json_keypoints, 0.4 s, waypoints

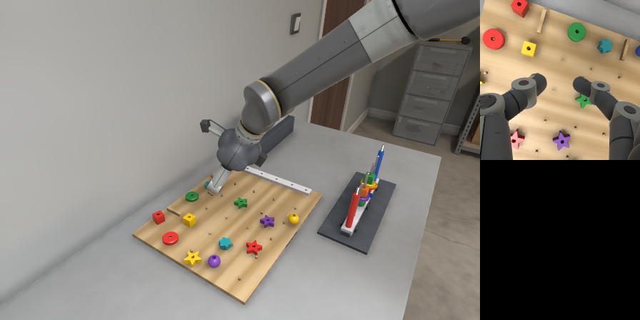R 817 -14 137, 47 -4 -88, 12 -99 11, 33, tips 0 -29 176, 30 122 159, 0 27 178, -30 125 157. Base. Camera 469 536 595, 40 -76 -52, -88 -47 1
{"arm": {"points": [761.1, -8.4, 242.8, 813.8, 12.4, 133.7, 820.3, -39.6, 139.7], "thumb": [0.0, -29.2, 176.0], "index": [30.3, 122.0, 159.4], "middle": [0.0, 26.9, 178.2], "ring": [-30.3, 124.5, 157.2]}, "base": [0.0, 0.0, 0.000]}

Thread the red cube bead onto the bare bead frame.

{"arm": {"points": [885.0, 107.5, 179.3, 953.9, 97.8, 78.1, 935.7, 48.6, 84.2], "thumb": [0.0, -29.3, 176.0], "index": [30.3, 125.9, 155.6], "middle": [0.0, 26.2, 178.2], "ring": [-30.3, 124.2, 157.4]}}
